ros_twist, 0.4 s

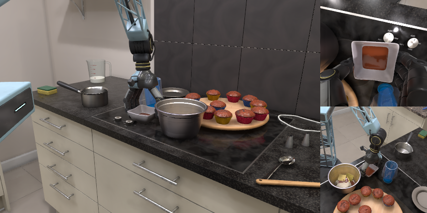R 473 585 38, 4 -10 -99, -80 59 -10, 93, tips 0 -62 175, 30 54 178, 0 54 178, -30 51 178. Camera 436 -433 406, 9 94 -32, 100 -9 1

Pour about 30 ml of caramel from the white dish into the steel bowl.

twist: {linear: {x: 0.001, y: 0.001, z: -0.001}, angular: {x: 0.00, y: 0.00, z: 0.00}}
gripper: {position: 0.095}
thumb: {thumb_x: 0.000, thumb_y: -0.026, thumb_z: 0.000}
index: {index_x: 0.000, index_y: 0.018, index_z: 0.000}
middle: {middle_x: 0.000, middle_y: 0.018, middle_z: 0.000}
ring: {ring_x: 0.000, ring_y: 0.015, ring_z: 0.000}
